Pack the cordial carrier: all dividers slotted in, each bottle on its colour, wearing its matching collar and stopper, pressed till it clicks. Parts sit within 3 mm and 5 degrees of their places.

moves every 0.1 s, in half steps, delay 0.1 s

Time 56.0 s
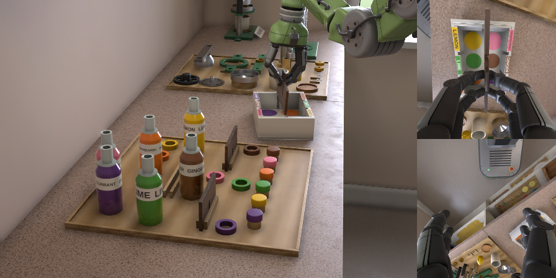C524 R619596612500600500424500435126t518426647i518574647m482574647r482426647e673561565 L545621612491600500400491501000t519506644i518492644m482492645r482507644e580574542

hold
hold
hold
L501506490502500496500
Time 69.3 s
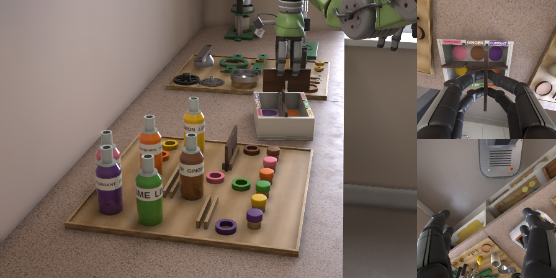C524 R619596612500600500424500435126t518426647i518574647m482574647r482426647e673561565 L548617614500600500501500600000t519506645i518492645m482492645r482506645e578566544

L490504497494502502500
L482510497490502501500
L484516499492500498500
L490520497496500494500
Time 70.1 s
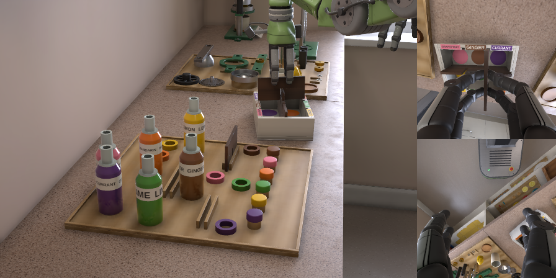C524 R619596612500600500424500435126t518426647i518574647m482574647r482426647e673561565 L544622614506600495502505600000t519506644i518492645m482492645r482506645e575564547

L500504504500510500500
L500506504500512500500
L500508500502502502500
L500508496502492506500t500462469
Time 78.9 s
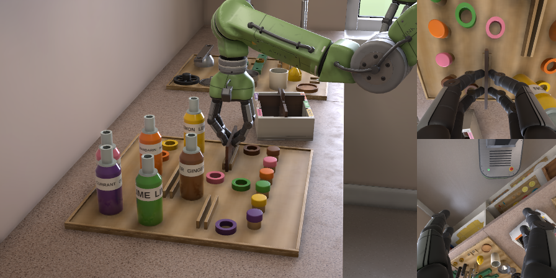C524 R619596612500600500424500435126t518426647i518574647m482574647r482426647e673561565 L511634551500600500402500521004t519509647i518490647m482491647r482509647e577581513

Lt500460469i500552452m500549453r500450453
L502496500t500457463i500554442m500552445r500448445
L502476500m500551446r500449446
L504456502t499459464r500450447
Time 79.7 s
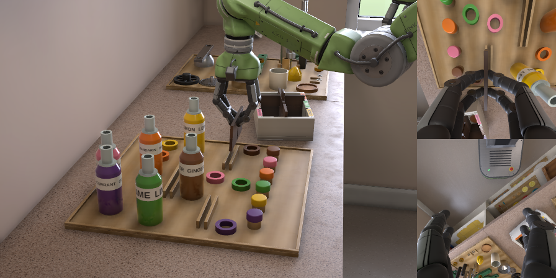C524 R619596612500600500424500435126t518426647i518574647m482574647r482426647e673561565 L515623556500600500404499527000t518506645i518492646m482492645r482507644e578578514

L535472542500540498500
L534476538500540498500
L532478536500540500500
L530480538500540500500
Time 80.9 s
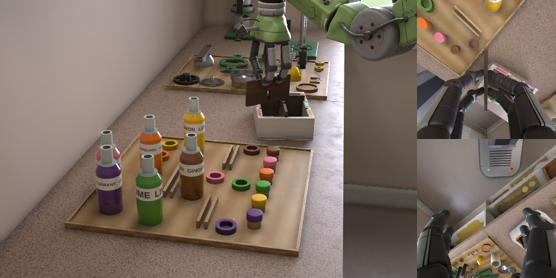C524 R619596612500600500424500435126t518426647i518574647m482574647r482426647e673561565 L533611580500600499454501589000t518506645i518492646m482492645r482507644e580570523

L534488538500540500500
L534488540500540500500t500460466
L535490544500538500500
L539494548502536500500
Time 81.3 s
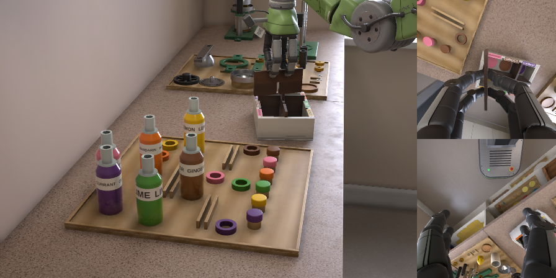C524 R619596612500600500424500435126t518426647i518574647m482574647r482426647e673561565 L540609590500600499484501599000t519506645i518492646m482492645r482507644e580567527

L537510546502528500500
L532526538500516500500
L519540521500506498500
L506540506
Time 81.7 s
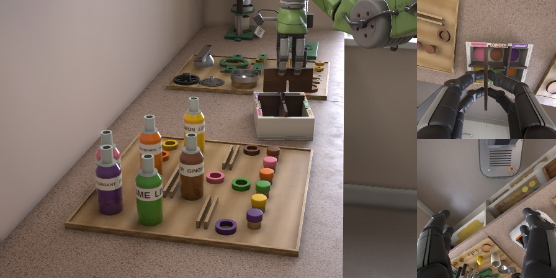C524 R619596612500600500424500435126t518426647i518574647m482574647r482426647e673561565 L547612599499600499501501600000t519506645i518492646m482492645r482507645e581567532

L500526498502500500500
hold
L502500498
hold
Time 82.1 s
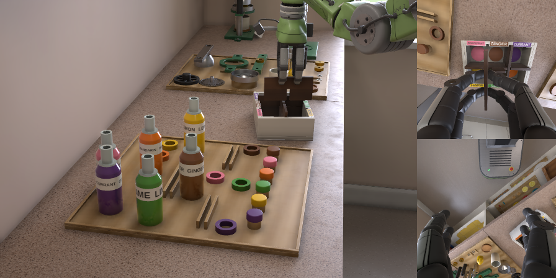C524 R619596612500600500424500435126t518426647i518574647m482574647r482426647e673561565 L547617599500600500501500600000t519506645i518491646m482492645r482507644e581570532

L500500498
L492502500496502502500
L486506501494504502500
L486514501494504498500
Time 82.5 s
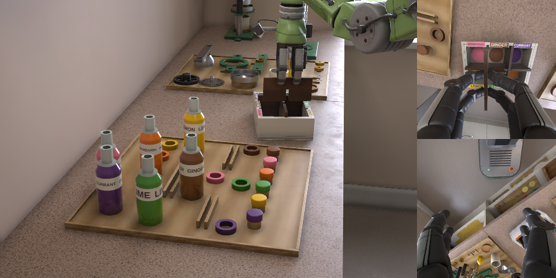C524 R619596612500600500424500435126t518426647i518574647m482574647r482426647e673561565 L546617599499600498502502600000t519506645i518491646m482492645r482507644e581569532

L490520497498502494500t500460467m500551445
L494520496500500492500
L496514496501500490500
L498508498500502492500
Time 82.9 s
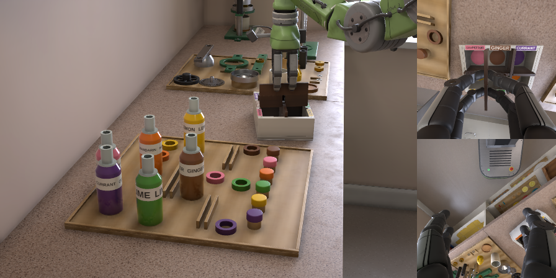C524 R619596612500600500424500435126t518426647i518574647m482574647r482426647e673561565 L544621599504600496503503600000t519506645i518492646m482492645r482507645e579569534

L500504500500506498500
L502506502500510500500
L500506504500512500500
L500510500500504502500
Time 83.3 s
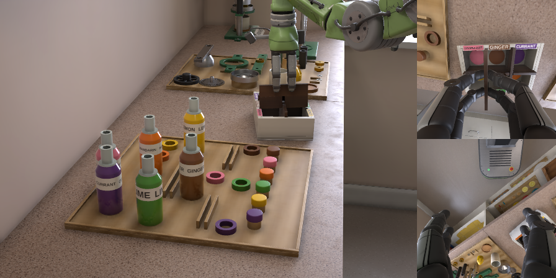C524 R619596612500600500424500435126t518426647i518574647m482574647r482426647e673561565 L544622600505600496508504600000t519506645i518491646m482493645r482507645e578569535

L500508496502492504500
L502506496502488504500
L502504498502490504500
L502504502500488502500
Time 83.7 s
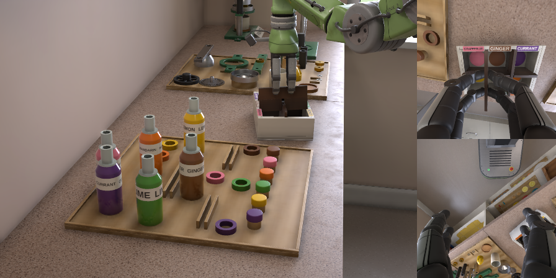C524 R619596612500600500424500435126t518426647i518574647m482574647r482426647e673561565 L544623600504600496504503600000t519506645i518492646m482492645r482507644e578570535

L502504504500486502500
L504506500500496506500
L508506494502508508500
L506504492502510506500
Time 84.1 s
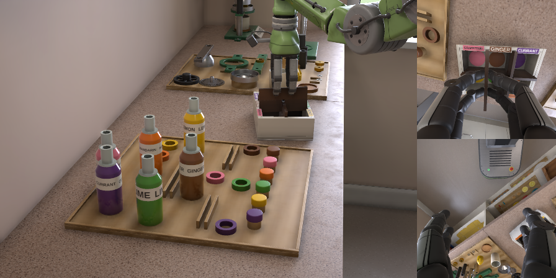C524 R619596612500600500424500435126t518426647i518574647m482574647r482426647e673561565 L544625600501600496500504600000t519506645i518492645m482492645r482506644e579570535

hold
L502500496500500502500
hold
hold
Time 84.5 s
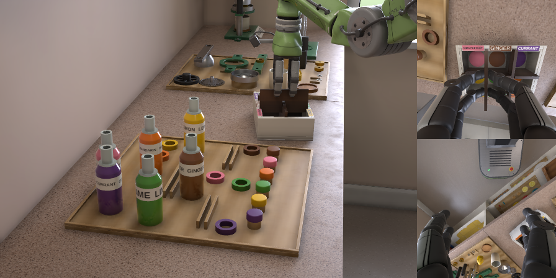C524 R619596612500600500424500435126t518426647i518574647m482574647r482426647e673561565 L545625600499600497503503600000t519506645i518492645m482492645r482507644e580571533

L502506498
L502512496
L502520496
L502524498
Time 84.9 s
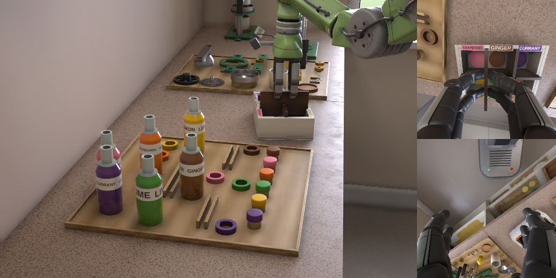C524 R619596612500600500424500435126t518426647i518574647m482574647r482426647e673561565 L545627600499600497503503600000t519506645i518492645m482492645r482507644e581572533

L502528498
L502526498
L500522496500500500500
L502518498
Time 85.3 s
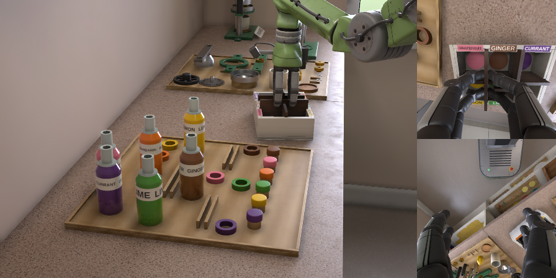C524 R619596612500600500424500435126t518426647i518574647m482574647r482426647e673561565 L545632600499600497503503600000t519506645i518492645m482492645r482507644e581574533

hold
L502502498
hold
hold
Lt500477486i500535477m500533478r500468479
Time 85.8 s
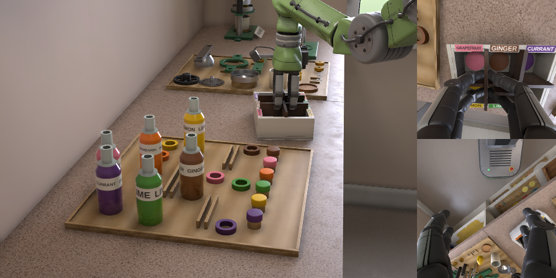C524 R619596612500600500424500435126t518426647i518574647m482574647r482426647e673561565 L545634600499600497503503600000t519506645i518492645m482492645r482507644e581574533

L500498498t500501500i500501500m500501500r500499500
Li500499500m500499500r500501500
L500496498t500501500i500499500m500499500
L500480498t500501499i500499499m500499499r500500499
L500460498t500502499i500499499m500499499r500501499
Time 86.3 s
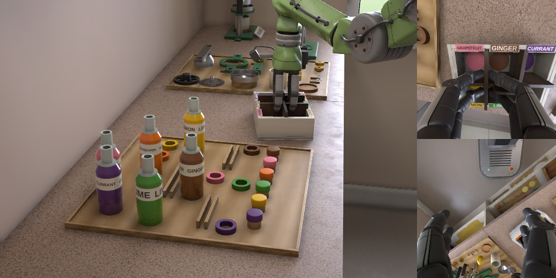C524 R619596612500600500424500435126t518426647i518574647m482574647r482426647e673561565 L545633599499600497503503600004t519509646i518489646m482489646r482510645e581574533

L496442492t500502499i500498499m500498499r500502499
L489436479
L473442454t500501501i500498501m500499501r500501501
L456454431498498500500t500502502m500499502r500502502
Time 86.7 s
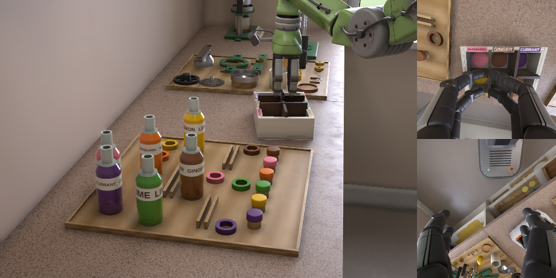C524 R619596612500600500424500435126t518426647i518574647m482574647r482426647e673561565 L544622597499600497503503600008t519511645i518487645m482488644r482511644e581572532

L445464416498496500500t500503502i500498501m500498502r500502502
L441468410500494500500r500502501
L440474406500492500500
L440476406500490500500m500499500r500501500
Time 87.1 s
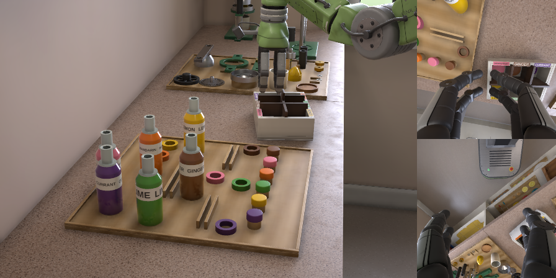C524 R619596612500600500424500435126t518426647i518574647m482574647r482426647e673561565 L533615580499600498500502600012t519514647i518485646m482486647r482514646e580569524

L438480406498490500500t500501500r500501500
L438480406498490500500
L440482404500490500500
L440482404500488500500
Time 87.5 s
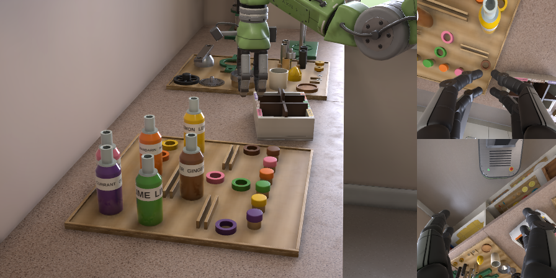C524 R619596612500600500424500435126t518426647i518574647m482574647r482426647e673561565 L520610561500600498493502600014t519515647i518485647m482485647r482514646e579567516

L438484404500488500500
L438484406500490500500
L440484406500490502500
L440484406498490502500
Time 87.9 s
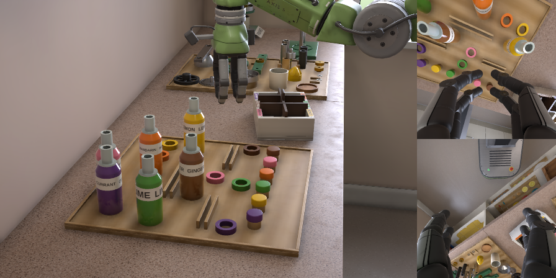C524 R619596612500600500424500435126t518426647i518574647m482574647r482426647e673561565 L508607541500600499485501599014t519515647i518485647m482485647r482515646e576565512

L440484404498490502500
L440486404500490500500
L440488406500490500500
L438490406500490502500
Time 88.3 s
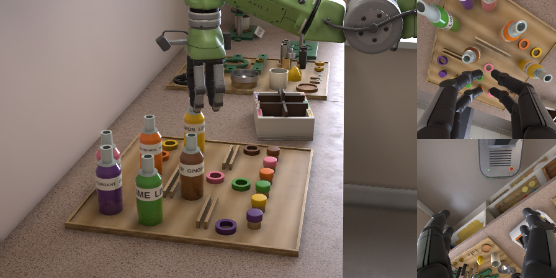C524 R619596612500600500424500435126t518426647i518574647m482574647r482426647e673561565 L495604522501600500478500598014t519515647i518485647m482485647r482515646e569562508

L438492406500490502500
L440494406500490502500
L440496406500492502500
L441500410500494502500
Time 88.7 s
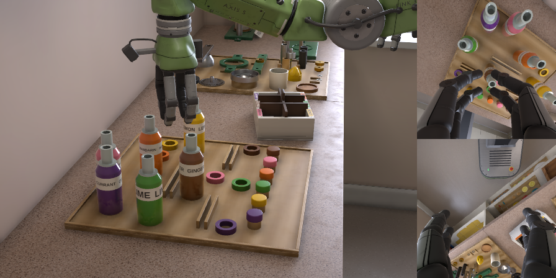C524 R618596612500600500424500435126t518426647i518574647m482574647r482426647e673561565 L484603505501600500472500596014t519515647i518485647m482485647r482515646e559558503

L450508425
L463518444
L480528467
L495532488
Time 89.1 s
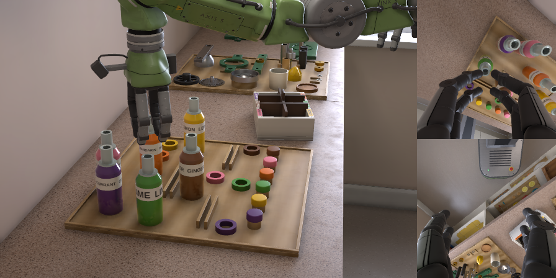C524 R618596612500600500424500435126t518426647i518574647m482574647r482426647e673561565 L473606488501600501469500595014t519515647i518485647m482485647r482515646e549556497

L502522500
L504508502
hold
hold
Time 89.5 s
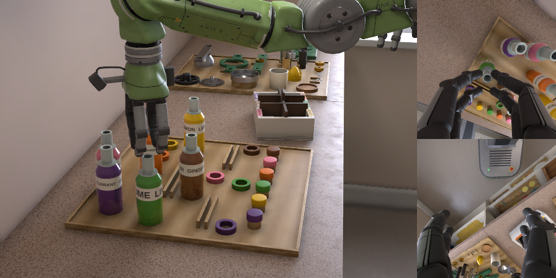C524 R618596612500600500424500435126t518426647i518574647m482574647r482426647e673561565 L472610487500600500469500595014t519515647i518485647m482485647r482515646e548558496

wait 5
Lt500505500i500494500m500494500r500506500
Lt500511500i500489500m500489500r500511500
Lt500514500i500485500m500485500r500515500
Li500489500m500489500
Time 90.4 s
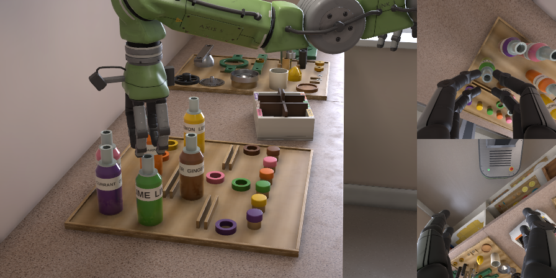C524 R618596612500600500424500435126t518426647i518574647m482574647r482426647e673561565 L472610487500600500469500595024t519520647i518480647m482480647r482520646e548558496

hold
hold
hold
hold
L502508500
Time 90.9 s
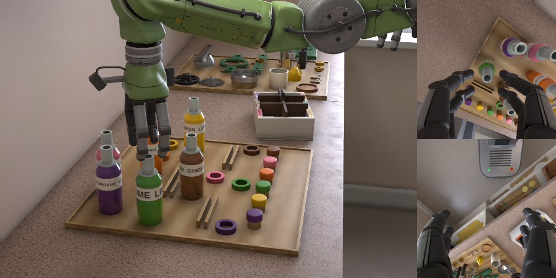C524 R618596612500600500424500435126t518426647i518574647m482574647r482426647e673561565 L472610487500600500469500595045t519530647i518469647m482470647r482531646e548558496

L502526502
L502548502
L502566500
L502566500
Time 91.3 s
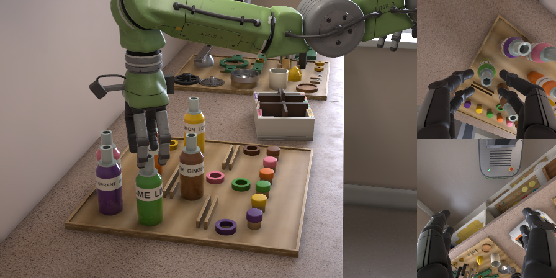C524 R618596612500600500424500435126t518426647i518574647m482574647r482426647e673561565 L472614488500600500469500595045t519530647i518469647m482469647r482531646e548560497

L504550500
L504526500
L504510498
hold
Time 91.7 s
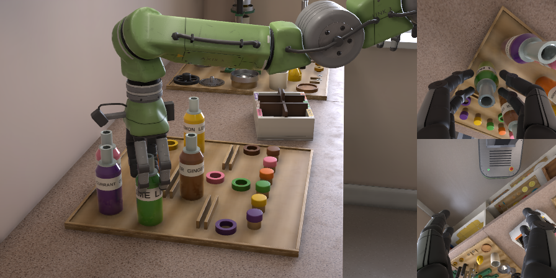C524 R618596612500600500424500435126t518426647i518574647m482574647r482426647e673561565 L472626488500600500469500595045t519530647i518469647m482469647r482531646e549564497

hold
hold
Lt500494500i500505500m500505500r500495500
hold
Lt500494500i500505500m500505500r500495500
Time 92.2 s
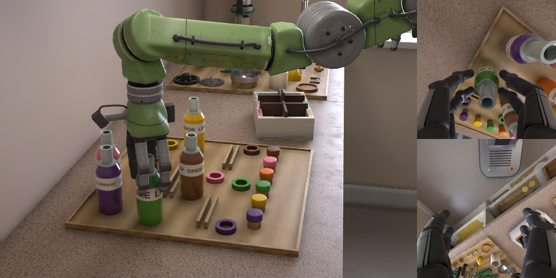C524 R618596612500600500424500435126t518426647i518574647m482574647r482426647e673561565 L472627488500600500469500595042t519529647i518470647m482470647r482530646e549564497

Lt500494500i500505500m500505500r500495500
Lt500497500i500505500m500505500r500496500
Lt500500499i500505500m500502500r500495500
Lt500495499i500505499m500505499r500495499
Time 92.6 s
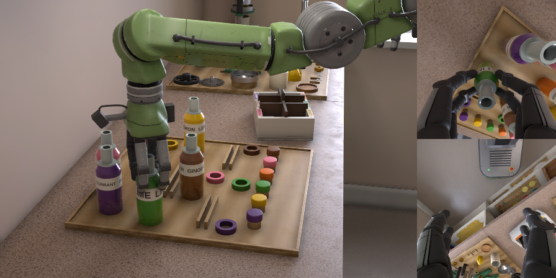C524 R618596612500600500424500435126t518426647i518574647m482574647r482426647e673561565 L472627488500600500469500595031t519523647i518476647m482476647r482524647e549564497

Lt500488496i500513496m500514496r500487496
Lt500482494i500521492m500522492r500479492
Lt499483493i500523491m500523491r500477491
L504488502r500479492
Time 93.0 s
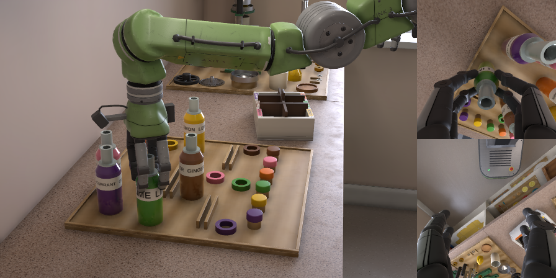C524 R618596612500600500424500435126t518426647i518574647m482574647r482426647e673561565 L472627488500600500469500595027t519520646i518478646m482478647r482522646e549564497

L504470506t499489496i500515494m500515494r500486495
L502450526i500516494m500517494r500485495
L503440554
L507438579t499487495i500519493m500519493r500483494
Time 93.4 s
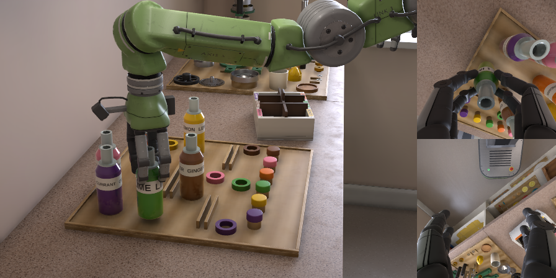C524 R618596612500600500424500435126t518426647i518574647m482574647r482426647e673561565 L472622490500600500469500595026t519520646i518478646m482478646r482522646e549563497

L508438591500502500500t499485495i500521492m500522492r500480493
L512440595500506500500t499484494i500522491m500523491r500479492
L520448593500508498500
L534454592500508498500
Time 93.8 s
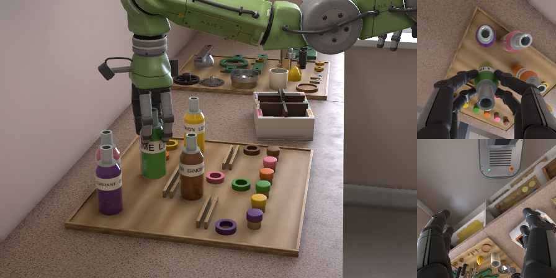C524 R618596612500600500424500435126t518426647i518574647m482574647r482426647e673561565 L473610507499600500471500596026t519520646i518478646m482478646r482521646e550560504

L547460591500508500500
L557466592500508500500
L565470590502508498500
L571476588502508498500
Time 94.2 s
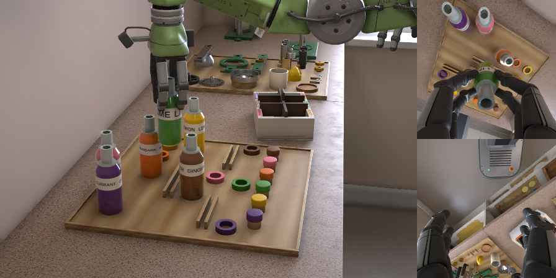C524 R618596612500600500424500435126t518426647i518574647m482574647r482426647e673561565 L481602526499600499477501597026t519520646i518478646m482478646r482521646e555558511

L573480587500508500500
L575484585500508500500
L579484583500508498500
L581488581502508498500e539492516
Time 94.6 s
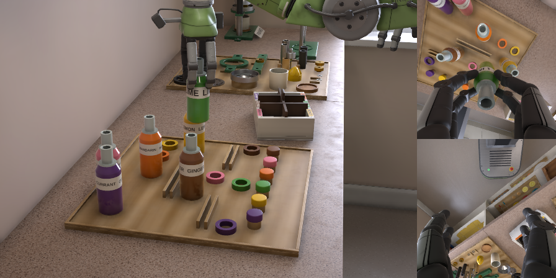C524 R618596612500600500424500435126t518426647i518574647m482574647r482426647e673561565 L495599545499600499482501598026t519520646i518478646m482478646r482521646e564558516

L581488581502508498500e537492514
Re500502500 L581490579502508498500e533494516
L581492579500510498500
L581492579500510500500
